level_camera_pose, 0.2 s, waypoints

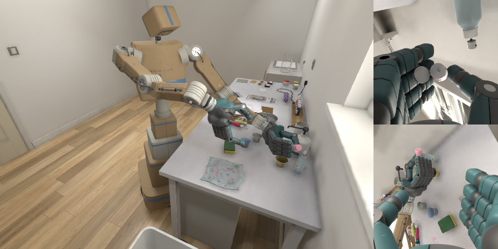R 237 441 720, 77 63 7, -52 69 -50, 99, tips 0 -64 180, 43 61 183, 14 61 183, -14 61 183, -43 61 183. L 515 588 775, 25 0 -97, 93 -27 24, 21, tips 0 34 181, 43 -13 184, 14 -13 184, -14 -13 184, -43 -13 184. Camera 750, 0 51 86, 100 0 0
R559610430577563507448569450099t500500500i500500500m500500500r500500500l500500500 L629647444525500403593473524021t500500500i500500500m500500500r500500500l500500500

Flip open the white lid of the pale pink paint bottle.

R559610430577563507448569450100 L630647444525500403593473524005t500476492i500510496m500512495r500512495l500510496
